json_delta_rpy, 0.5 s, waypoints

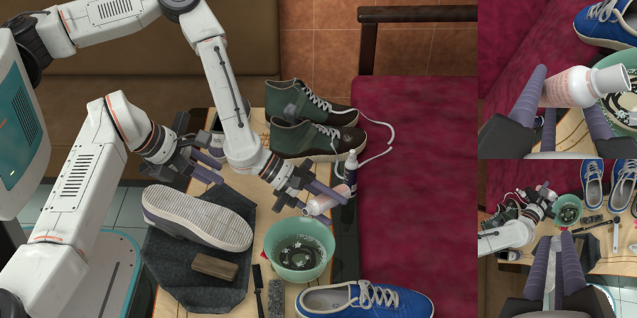R 541 -45 331, 58 27 -77, 58 -80 15, 22. L 783 65 130, 84 -23 -49, -45 -79 -41, 53. Camera 736 -828 1090, -13 73 -67, 99 11 -7

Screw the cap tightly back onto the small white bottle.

{"right": {"position": {"x": 0.1, "y": -0.2, "z": 0.0}, "grip": 0.12}, "left": {"position": {"x": 8.2, "y": -4.0, "z": -6.5}, "rotation": {"roll": 15.2, "pitch": -2.7, "yaw": -8.7}, "grip": 0.39}}
